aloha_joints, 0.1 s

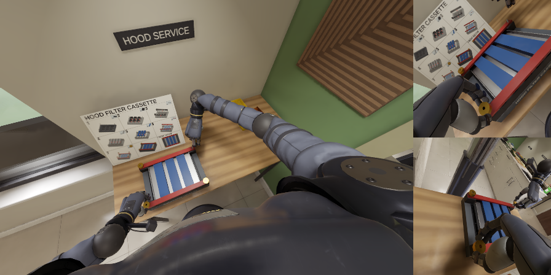R joints 51 18 -61 64 86 -99 -110, 478 -93 125, 0 0 -100, -86 50 0, 19, tips 15 28 124, 24 62 125, 6 64 125, -10 43 56, -22 42 51. L joints -10 63 -57 137 -17 -61 73, 259 203 94, 0 0 -100, -98 18 0, 20, tips 15 -29 125, 24 -63 126, 6 -64 125, -10 -42 56, -22 -42 51. Torso joints 929. Base. Head -18 58. Camera 116 -21 745, 50 -16 -85, -31 -95 0
[-0.175, 1.101, -1.002, 2.384, -0.292, -1.058, 1.282, 0.21, 0.015, -0.029, 0.125, 0.024, -0.063, 0.126, 0.006, -0.064, 0.125, -0.010, -0.042, 0.056, -0.022, -0.042, 0.051, 0.891, 0.317, -1.069, 1.125, 1.494, -1.733, -1.918, 0.20, 0.015, 0.028, 0.124, 0.024, 0.062, 0.125, 0.006, 0.064, 0.125, -0.010, 0.043, 0.056, -0.022, 0.042, 0.051, 0.929, 0.000, 0.000, 0.000, -0.315, 1.013]

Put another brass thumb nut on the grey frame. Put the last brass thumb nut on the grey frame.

[-0.175, 1.099, -1.002, 2.383, -0.293, -1.057, 1.282, 0.05, 0.018, -0.041, 0.122, 0.023, -0.056, 0.124, 0.006, -0.059, 0.123, -0.010, -0.043, 0.055, -0.021, -0.041, 0.052, 0.932, 0.232, -1.124, 1.050, 1.488, -1.758, -1.994, 0.05, 0.016, 0.039, 0.121, 0.023, 0.055, 0.123, 0.006, 0.060, 0.124, -0.010, 0.042, 0.056, -0.021, 0.042, 0.051, 0.929, 0.000, 0.000, 0.000, -0.318, 1.011]
